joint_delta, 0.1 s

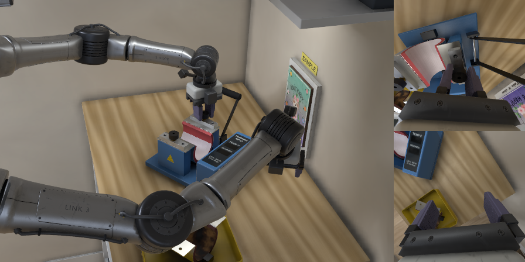R joints 70 11 -52 55 -111 79 -33, 715 -56 235, 20 44 -88, 91 -41 0, 94. L joints 73 39 -78 64 -102 85 128, 647 341 148, 0 0 -100, 97 25 0, 28. Torso joints 523. Camera 275 -979 1003, 21 80 -56, 97 -25 2

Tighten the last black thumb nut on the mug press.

R500500500501500500501500 L507501487500508495217472
